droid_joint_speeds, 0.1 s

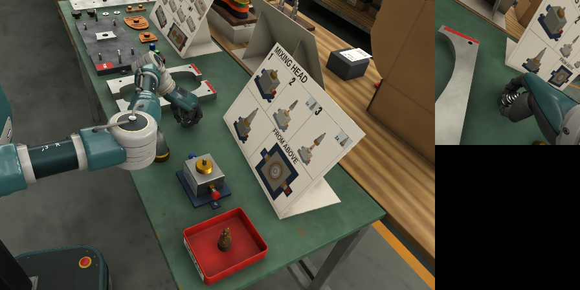R joints 84 -14 -94 70 48 -90 97, 540 247 23, 0 0 -100, 98 -19 0, 25, tips 15 27 124, 23 67 125, 6 67 125, -10 40 61, -21 40 55. Torso joints 581. Camera 421 -574 723, 20 69 -70, 98 -21 7

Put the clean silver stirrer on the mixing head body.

[0.02, 0.00, 0.01, 0.01, 0.01, -0.01, 0.00, 0.89, 0.004, 0.017, 0.001, 0.000, 0.000, 0.000, 0.000, 0.000, 0.000, 0.000, 0.000, 0.000, 0.000, 0.000, 0.000, 0.000]
